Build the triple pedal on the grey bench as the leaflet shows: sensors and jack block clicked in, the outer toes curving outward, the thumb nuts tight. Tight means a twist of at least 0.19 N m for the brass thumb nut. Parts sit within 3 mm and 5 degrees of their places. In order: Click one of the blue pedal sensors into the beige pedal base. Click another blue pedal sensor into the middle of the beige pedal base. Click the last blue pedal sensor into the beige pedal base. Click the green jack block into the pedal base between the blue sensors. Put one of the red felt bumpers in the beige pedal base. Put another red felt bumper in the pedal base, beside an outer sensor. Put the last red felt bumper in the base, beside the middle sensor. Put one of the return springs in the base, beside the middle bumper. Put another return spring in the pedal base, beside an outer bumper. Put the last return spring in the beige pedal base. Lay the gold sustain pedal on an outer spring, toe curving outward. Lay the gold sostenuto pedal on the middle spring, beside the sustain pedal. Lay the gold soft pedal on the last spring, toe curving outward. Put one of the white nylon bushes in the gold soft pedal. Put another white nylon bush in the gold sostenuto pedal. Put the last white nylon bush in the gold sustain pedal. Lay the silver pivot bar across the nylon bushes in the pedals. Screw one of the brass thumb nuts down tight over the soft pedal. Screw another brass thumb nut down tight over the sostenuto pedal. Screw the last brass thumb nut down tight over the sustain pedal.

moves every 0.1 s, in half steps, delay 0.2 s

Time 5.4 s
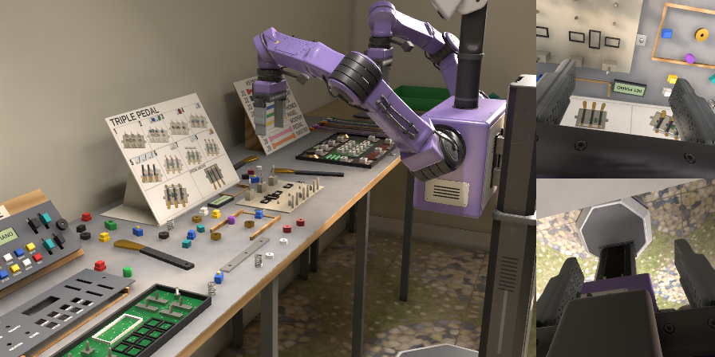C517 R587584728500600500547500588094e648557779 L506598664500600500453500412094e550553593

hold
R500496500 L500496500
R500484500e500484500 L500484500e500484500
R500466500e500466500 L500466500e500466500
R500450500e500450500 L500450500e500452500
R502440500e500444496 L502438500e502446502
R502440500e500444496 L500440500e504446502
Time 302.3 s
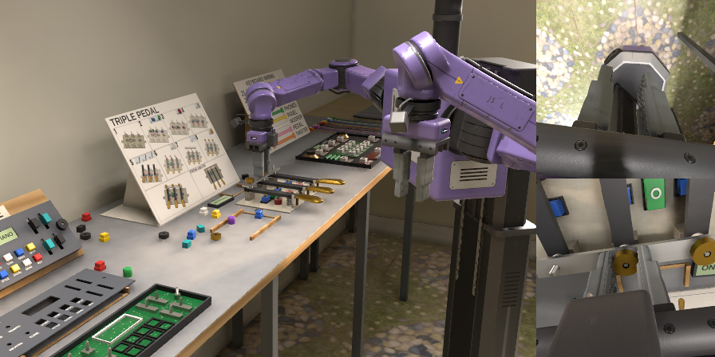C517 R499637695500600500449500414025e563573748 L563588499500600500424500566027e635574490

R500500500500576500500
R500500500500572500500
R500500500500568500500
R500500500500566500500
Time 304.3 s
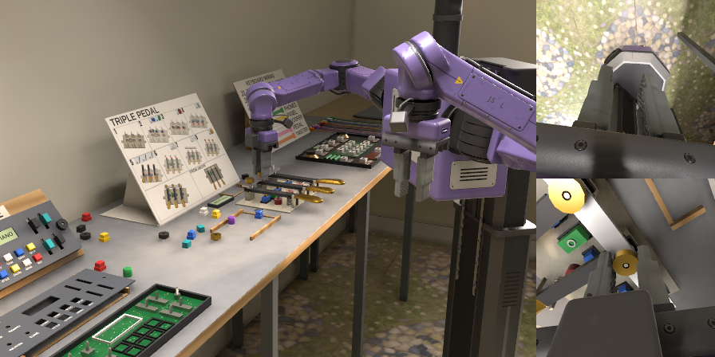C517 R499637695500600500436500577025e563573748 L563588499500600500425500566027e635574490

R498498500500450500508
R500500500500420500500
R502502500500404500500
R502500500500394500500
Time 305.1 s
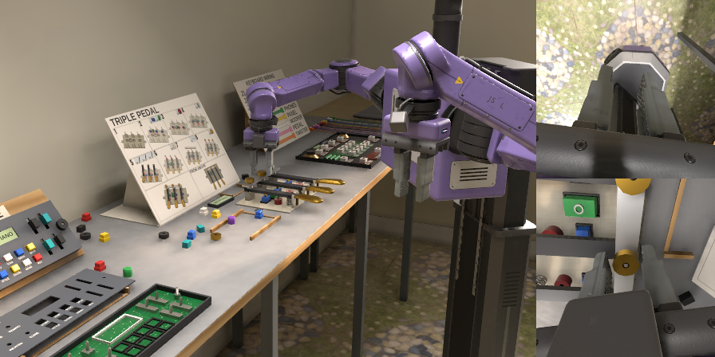C517 R499637695500600500401500511033e563573748 L563588499500600500424500566027e635574490

R500500500500390500500
R500500500500390500500
R500500500500394500500
R500500500500414500500
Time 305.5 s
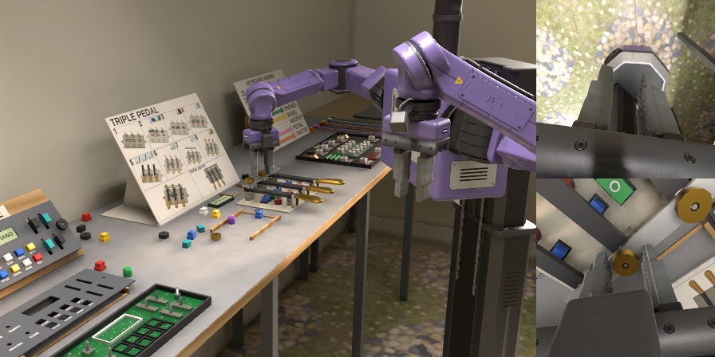C517 R499637695500600500422500438033e563573748 L563588499500600500424500566027e635574490

R500500500500438500500
R500500500500466500500
hold
hold
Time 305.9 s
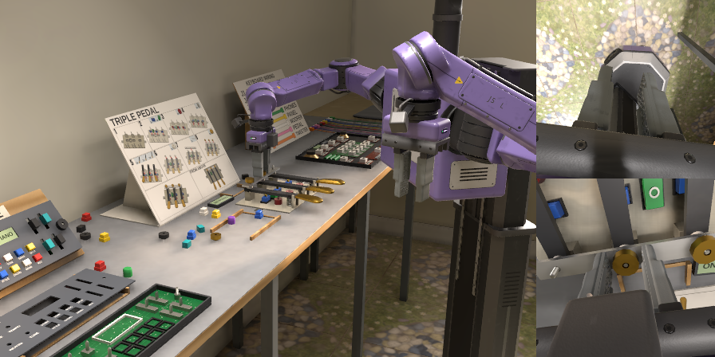C517 R499637695500600500459500409033e563573748 L563588499500600500424500566027e635574490

hold
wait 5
R502500502500522500481
R502500502500546500500
R500500500500566500500
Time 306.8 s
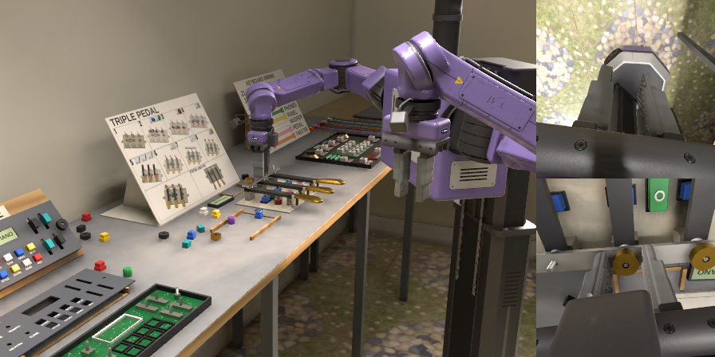C517 R499637695500600500465500406033e563572748 L563588499500600500424500566027e635574490

R500500500500574500500
R500500500500576500500
R500500500500576500500
R500500500500574500500
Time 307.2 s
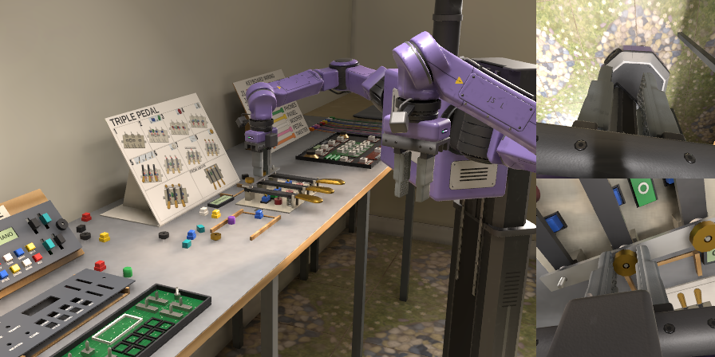C517 R499637695500600500435500424023e563573748 L563588499500600500424500566027e635574490

R500500500500570500500
R500500500500566500500
R500500500500566500500
R500500500500566500500
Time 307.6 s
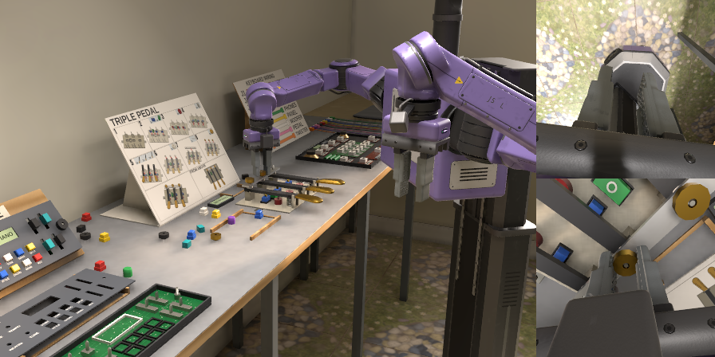C517 R499637695500600500406500467023e563573748 L563588499500600500424500566027e635574490

R500500500500566500500
R500500500500566500500
R500500500500566500500
R500500500500566500500
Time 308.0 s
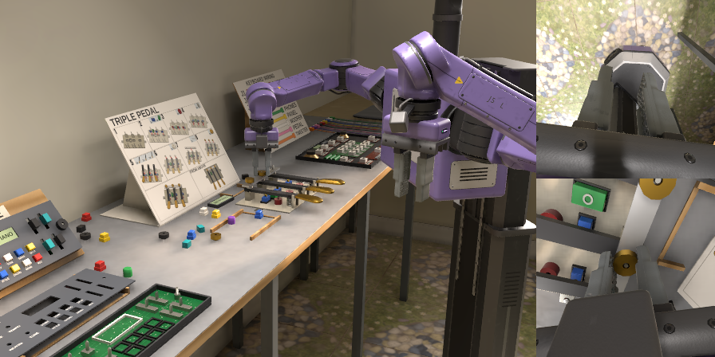C517 R499637695500600500400500503023e563573748 L563588499500600500424500566027e635574490

R500500500500564500500
R500500500500564500500
R500500500500564500500
R500500500500558500500
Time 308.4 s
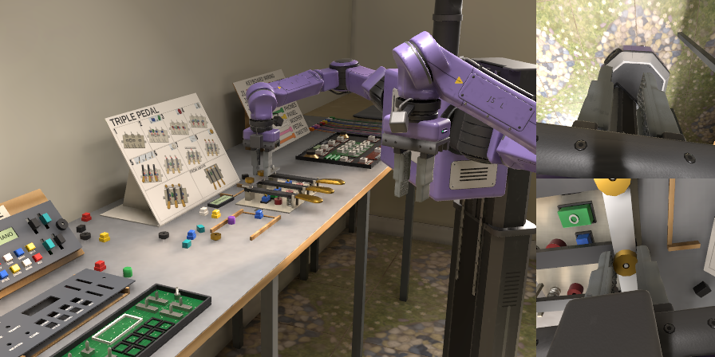C517 R499637695500600500412500548023e563573748 L563588499500600500424500566027e635574490

R500500500500548500500
R500500500500530500500
hold
hold
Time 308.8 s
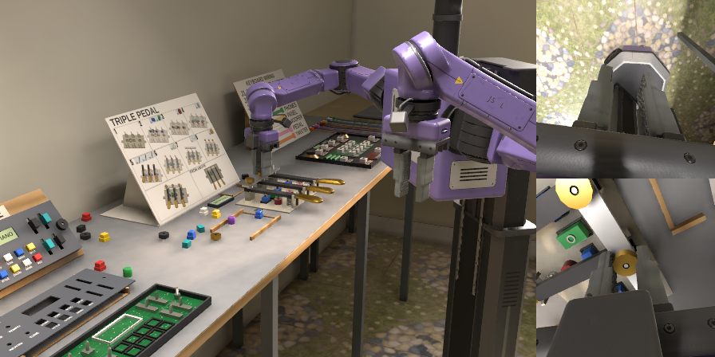C517 R499637695500600500432500573023e563573748 L563588499500600500424500566027e635574490

hold
R500500500500478500510
R500500500500452500500
R500500500500422500500
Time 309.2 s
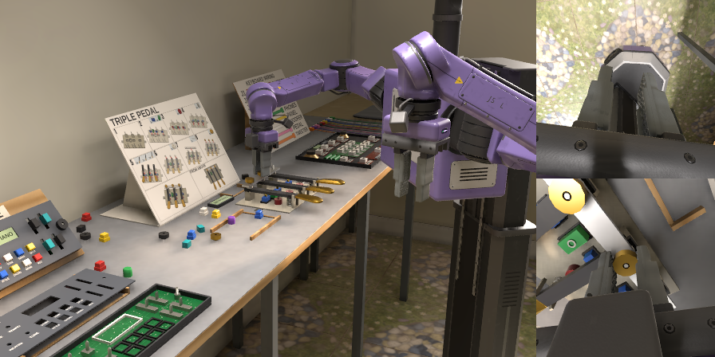C517 R499637695500600500436500577023e563573748 L563588499500600500424500566027e635574490

R500500502500404500500
R500500502500394500500
R500500500500390500500
R500500500500390500500
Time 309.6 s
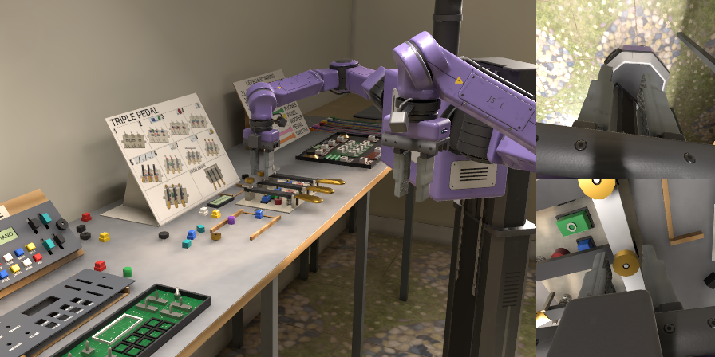C517 R499637695500600500410500544033e563573748 L563588499500600500424500566027e635574490

R500500500500390500500
R500500500500390500500
R500500500500390500500
R500500500500390500500
